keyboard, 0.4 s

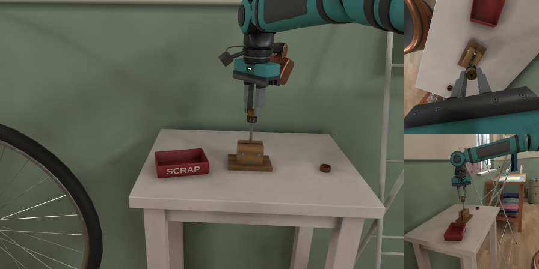R 131 261 803, 0 100 1, -61 0 79, 23. Camera 1214, 0 38 93, 100 -1 0

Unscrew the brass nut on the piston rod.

> q48 x23
